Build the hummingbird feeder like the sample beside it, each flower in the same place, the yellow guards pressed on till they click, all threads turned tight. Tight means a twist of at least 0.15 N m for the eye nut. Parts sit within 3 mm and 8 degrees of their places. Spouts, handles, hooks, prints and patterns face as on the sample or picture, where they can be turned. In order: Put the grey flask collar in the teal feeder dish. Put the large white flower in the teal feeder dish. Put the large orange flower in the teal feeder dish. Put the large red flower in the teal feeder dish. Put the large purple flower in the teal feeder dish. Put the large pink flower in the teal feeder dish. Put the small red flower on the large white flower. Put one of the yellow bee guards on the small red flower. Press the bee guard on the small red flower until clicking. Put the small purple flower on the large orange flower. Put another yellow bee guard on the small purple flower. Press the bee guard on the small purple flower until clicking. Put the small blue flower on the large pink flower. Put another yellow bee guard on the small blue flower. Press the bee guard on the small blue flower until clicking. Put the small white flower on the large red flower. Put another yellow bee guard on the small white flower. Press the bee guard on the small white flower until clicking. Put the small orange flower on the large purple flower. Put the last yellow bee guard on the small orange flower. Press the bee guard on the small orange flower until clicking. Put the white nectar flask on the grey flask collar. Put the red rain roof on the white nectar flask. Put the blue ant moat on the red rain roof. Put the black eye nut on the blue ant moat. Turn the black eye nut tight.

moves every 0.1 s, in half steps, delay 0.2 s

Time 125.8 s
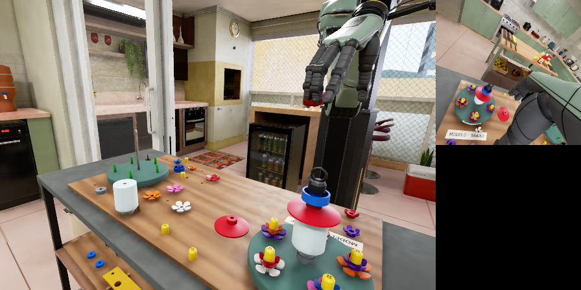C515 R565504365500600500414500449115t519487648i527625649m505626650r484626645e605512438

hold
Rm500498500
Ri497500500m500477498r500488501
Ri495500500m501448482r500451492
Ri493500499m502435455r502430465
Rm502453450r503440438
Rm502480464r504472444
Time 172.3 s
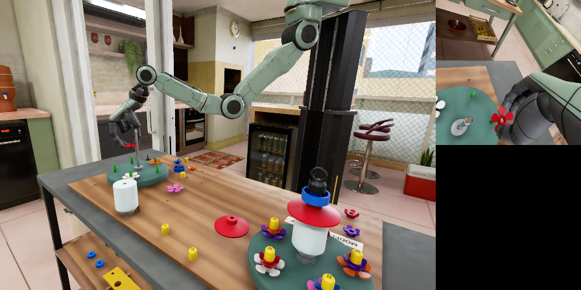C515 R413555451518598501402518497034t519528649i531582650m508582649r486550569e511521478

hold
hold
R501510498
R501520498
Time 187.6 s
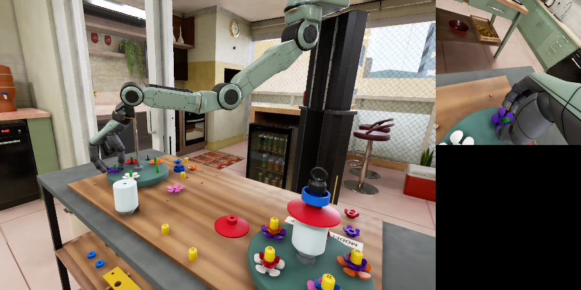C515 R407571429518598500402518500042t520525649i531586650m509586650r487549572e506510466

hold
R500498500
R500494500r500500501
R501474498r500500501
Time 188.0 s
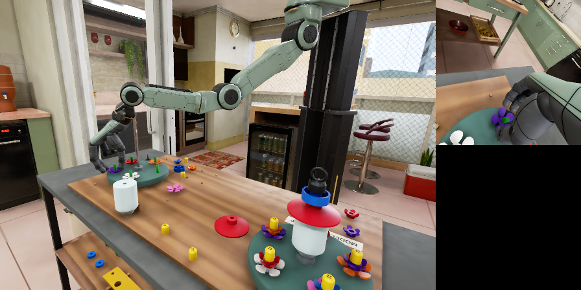C515 R407571429518598500402518500042t520526649i531586650m509586650r487548579e506510466

R506454496500498500500
R526448480500494500500
R552454459500490500500
R573474445500488500500
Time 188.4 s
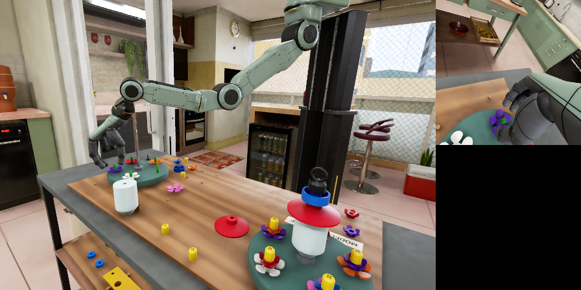C515 R408564428517598500402517498042t520526649i531586650m509587650r487548579e508512466

R584496437501486498500
R593508442501486498500
R596510452501488498500
R600510466501488498500
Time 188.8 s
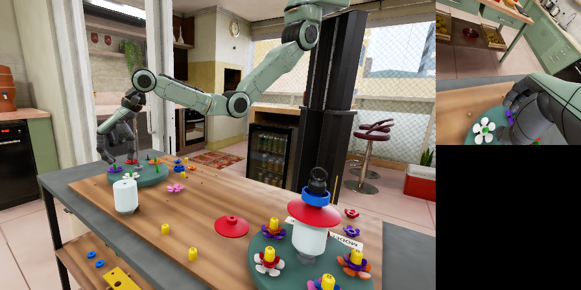C515 R424560416517599502402517489042t520526649i531586650m509587650r487548580e519521462

R604510477501486498500
R606512487499486497500
R601516495499488497500
R583526500501490498500
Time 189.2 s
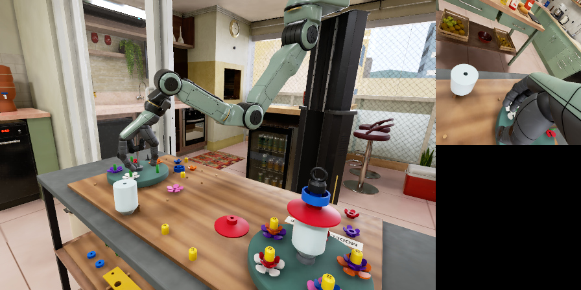C515 R447561409516599504403516480042t520526649i531586650m509587650r487548580e533533464

R561536500502490496500
R534540499500492496500
R512538499499496497500
R502524501
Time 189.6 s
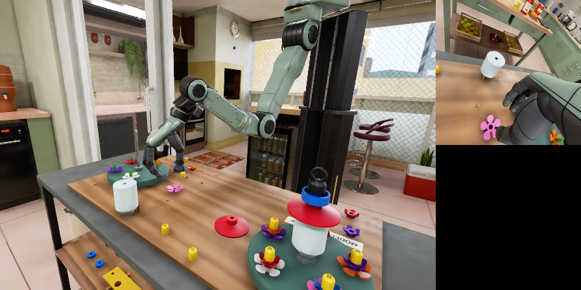C515 R463568409517599505406517472042t520526649i531586650m509587650r487548580e544539468

R500508500
hold
hold
R500512500
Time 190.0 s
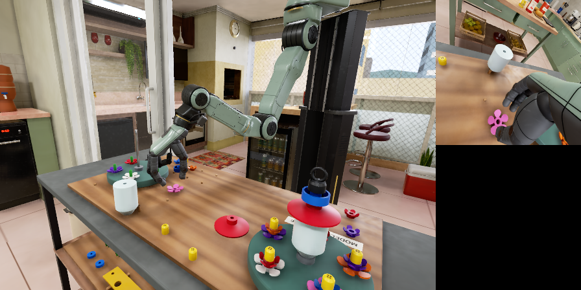C515 R464572409517598505406518471042t520526649i531586650m509587650r487548580e544540468

R502526501
R502530501500498500500
R502526501t499501500i500498500m500498500
R502518501t499504500i500495500m500495500
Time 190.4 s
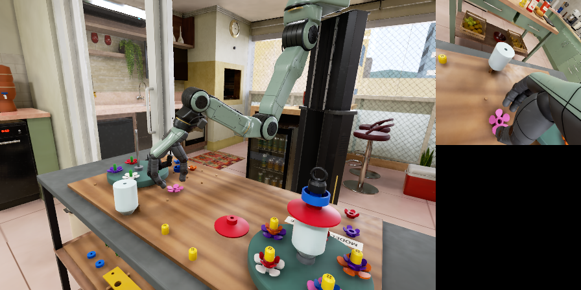C515 R464575409517598505406518471042t520526649i531586650m509587650r487548580e546541469

R500508500m500495500
Rt500504500i500495500m500495500
Rt501500500i499500500m500499500
Rt501504499i499499499m499498499r500500499
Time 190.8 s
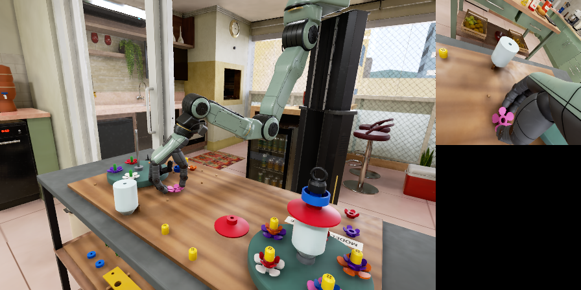C515 R464578409517598505406518470036t519528649i531583650m509582650r487548580e546541470

Rt501507499i499498500m499498499r500500496
Ri500497500
R500500500t500507499m500497499r500500496
Rr500500497
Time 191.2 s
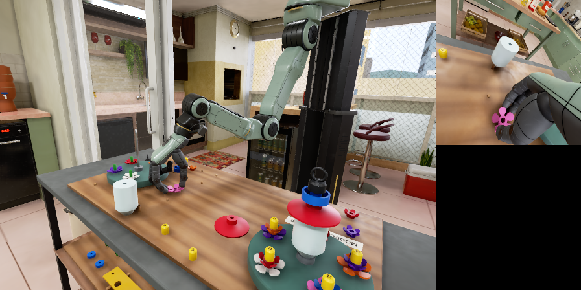C515 R464578409517598505406518470035t520528649i530582650m508582650r487548576e546541470

Ri500497499r500500497
R500498500r500501497
R498480504500496500500
R495462506500488500500r500501497
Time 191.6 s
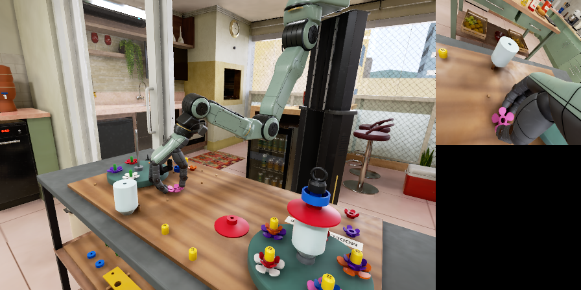C515 R464578409517598505406518470035t519528649i531582650m508581650r487549573e546541470

R487460512502478501500
R482466518500468500500
R477470522500464500500t499507498r500501499
R475472523500464500500
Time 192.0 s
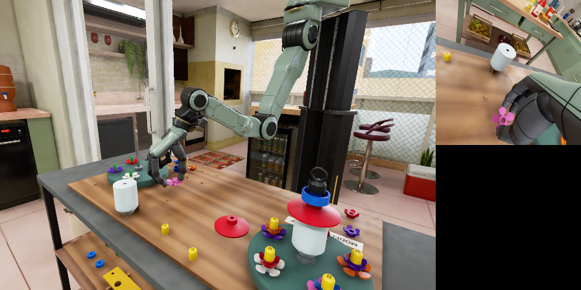C515 R461570411516598508412517456035t519528649i531582650m508581650r487550570e543540470

R477474524500464500500
R476474526500464500500
R476474526500464500500
R476476526501464498500
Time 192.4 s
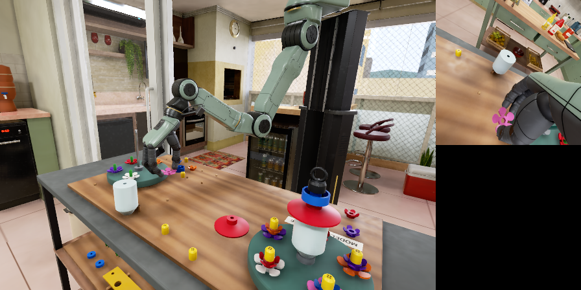C515 R456564417512599512428517433035t518528648i531582650m508582650r487551569e536537472

R476476526501464498500
R474474525500464500500
R476476526500464500500
R477476524500464500500
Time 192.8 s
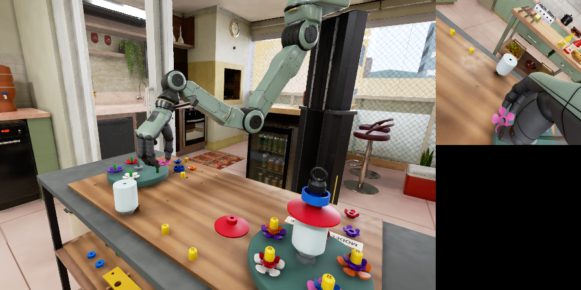C515 R451560422509598515447518417035t518528648i531582650m508582650r487551569e528533474

R477484522500470500500
R481490520500478500500
R490494511500488500500t501508499
R497498505501496498500
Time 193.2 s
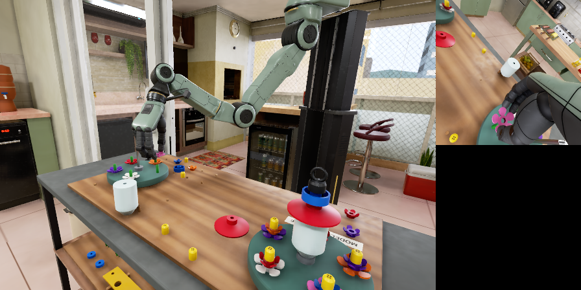C515 R445555428505598517470518406035t518528648i531582650m508582650r487551569e521528475

hold
R500500500500500500500
hold
hold
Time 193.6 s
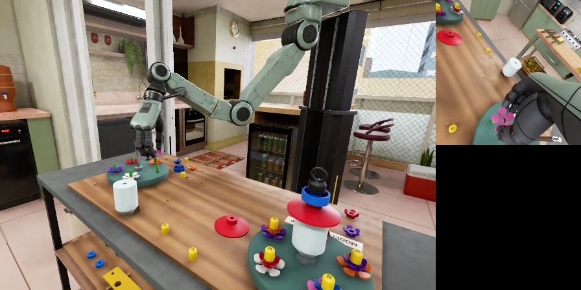C515 R445555428505598517473518406035t518528649i531582650m508582650r487551569e520527475

R501510498
R504520497
R505524498500498500500
R505524498
R503524499
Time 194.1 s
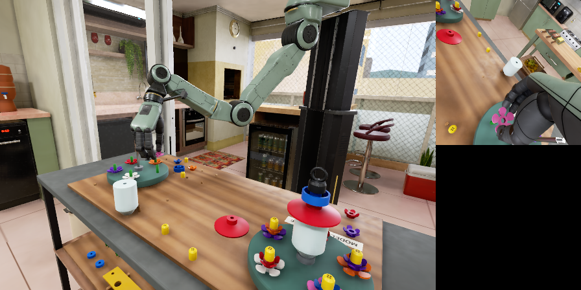C515 R445558428505598517473518406035t518528649i531582650m508582650r487551569e521528475

R500526500
R500522500
R500518500
R500520500
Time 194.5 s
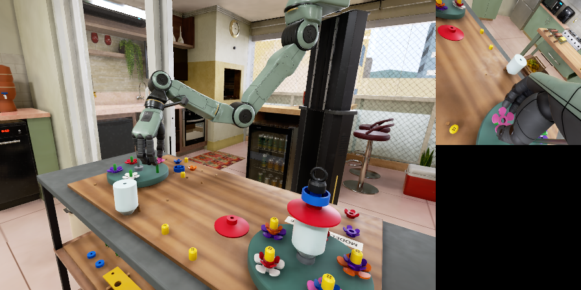C515 R446563428505598517473518405035t518528649i531582650m508582650r487551569e522530476

R500524500
R500524500
R500522500
R500516500
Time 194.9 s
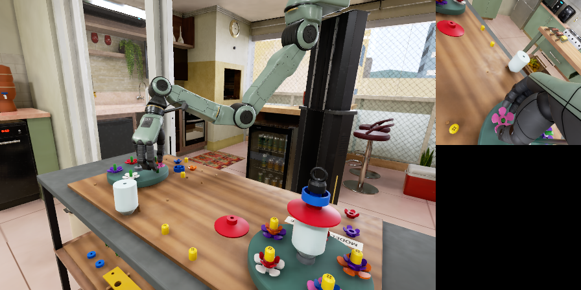C515 R446569428505598517473518405035t518528649i531582650m508581650r487551569e524531476

R500510500
hold
hold
hold
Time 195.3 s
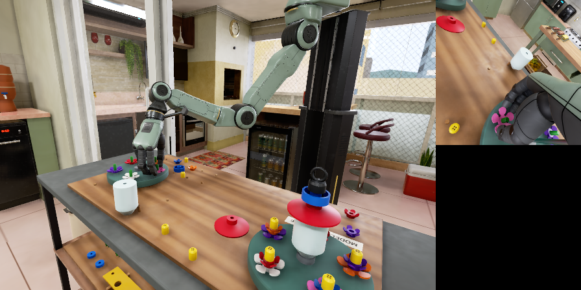C515 R446571428505598517473518405035t518528649i531582650m508581650r487551569e524531477

Rt501504500i500498500m500498500
R500498500t500501500i500500501m500499500
Rt500499500i500501500m500501500
R500498500
Rt500499500i500502500m500502500
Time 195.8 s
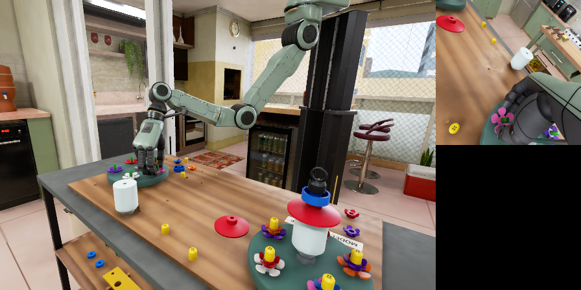C515 R446571428505598517473518405036t519527649i531582651m508582650r487551569e524531477

Rt500498500i500502500m500502500
Ri500503500m500504500r500499505
Rt501499500m500503500r500499506
Rt501500500r500498508
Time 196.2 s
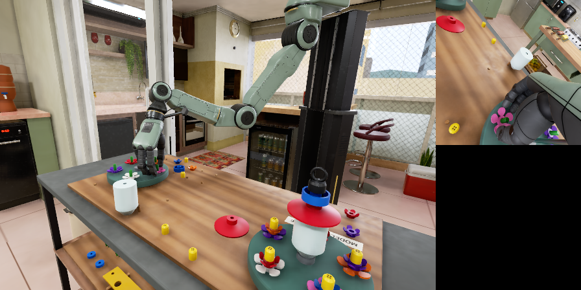C515 R446571428505598517473518405041t518526649i531585650m508585650r487550572e524531477

Rr500499506
hold
R500498500r500500502
R505486498
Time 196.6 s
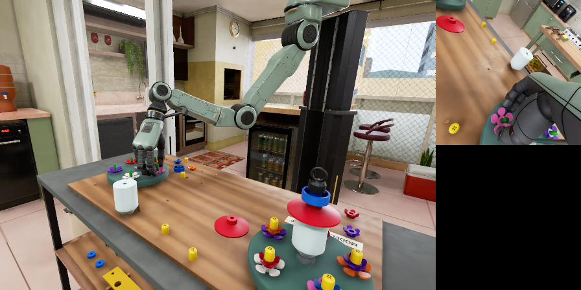C515 R446571428505598517473518405041t519526649i531586650m508586650r487549579e524531477

R513466496
R535464489497504501500
R565476479497508501500
R589490471498508499500
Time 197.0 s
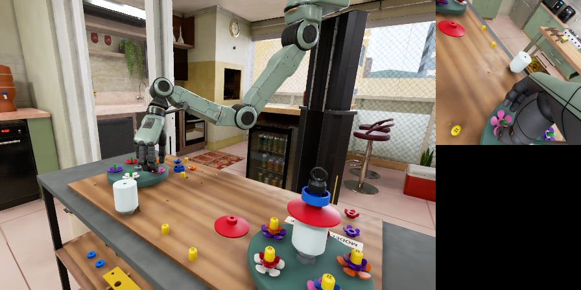C515 R449565426504599516472517406041t519526649i531586650m508586650r487549579e526532476

R600498466498510499500
R602502467497510501500
R600504466496510500500
R600504468496510500500
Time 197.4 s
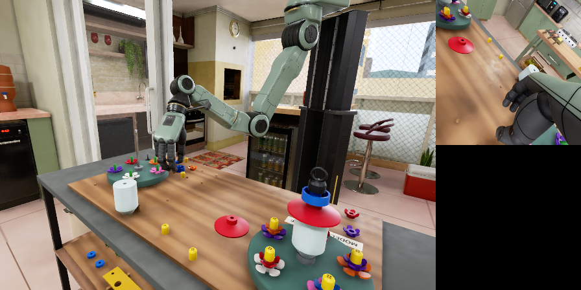C515 R473564419504599513464514408041t519526649i531586650m508586650r487549579e542541477

R600504468496510498500
R600504466498510499500
R600504466497510501500
R600504468496508500500
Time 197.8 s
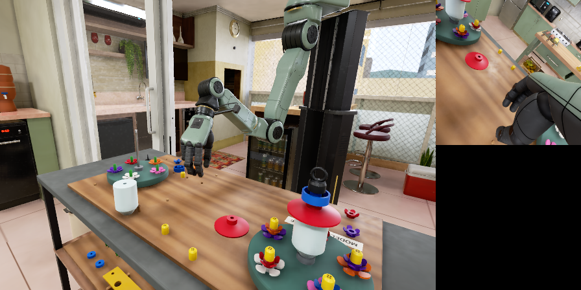C515 R493565412505599511457512410041t519526649i531586650m508586650r487549579e558547480

R600504468496508500500
R600504468497510501500
R600504466497510501500
R600504466496510500500
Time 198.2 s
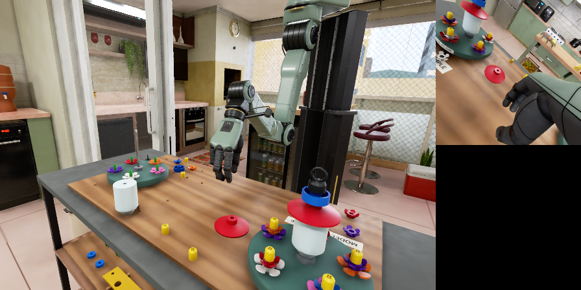C515 R515566404504600508450509414041t519526649i531586650m508586650r487549579e571550484

R598504467496510500500
R600504468497510501500
R600504466497510501500
R600504466497510501500
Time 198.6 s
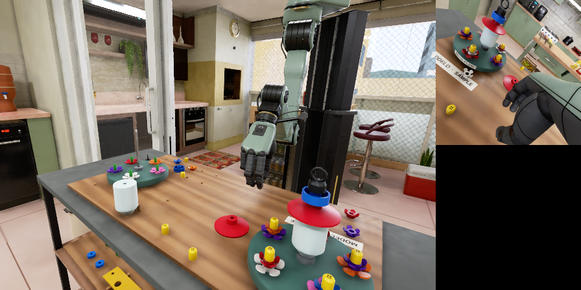C515 R540566396502600505443506418041t519526649i531586650m508586650r487549579e578551489

R600504466496508500500
R600504466496508500500
R600504468498510499500
R598504467498510499500
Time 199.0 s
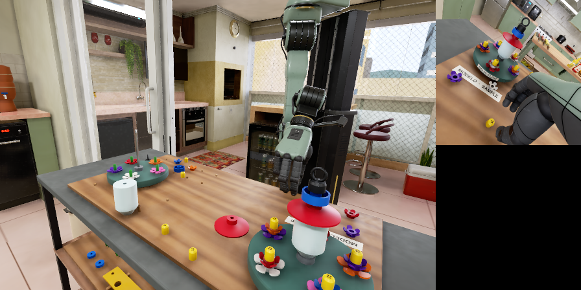C515 R560567389501600503437503422041t519526649i531586650m508586650r487549579e581551489

R595506468497510501500
R590506469497508501500
R578506475497506501500
R559512481498506499500
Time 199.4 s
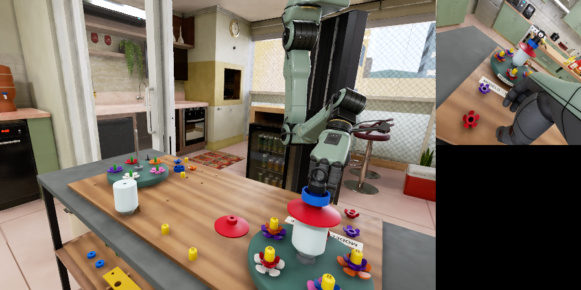C515 R581569382500600501431501427041t519526649i531586650m508586650r487549579e585550482

R539520486
R520518492500502500500
R507508499
R502502501
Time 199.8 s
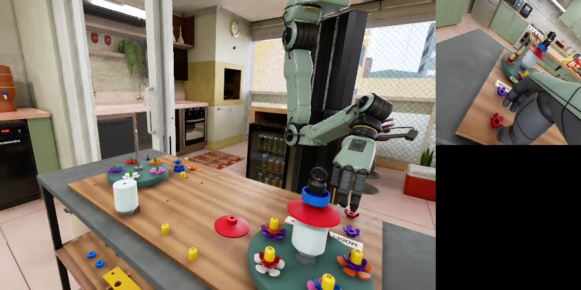C515 R590572379499600500429500430041t519526649i531586650m508586650r487549579e587550479

hold
hold
R500512500
R500524500499498497500
R499530502
